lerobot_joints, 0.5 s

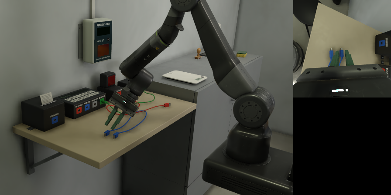R joints -5 45 90 56 38 -147, 572 125 48, 26 53 -81, 89 20 42, 19. Torso joints 438. Camera -220 1129 616, 50 -80 -33, -84 -55 5
{"j1.pos": -5.4, "j2.pos": 45.3, "j3.pos": 89.8, "j4.pos": 55.5, "j5.pos": 37.7, "j6.pos": -146.7, "grip.pos": 17, "t1.pos": 438.4}

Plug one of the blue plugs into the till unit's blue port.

{"j1.pos": -4.9, "j2.pos": 48.6, "j3.pos": 89.7, "j4.pos": 60.5, "j5.pos": 35.4, "j6.pos": -151.1, "grip.pos": 17, "t1.pos": 438.3}
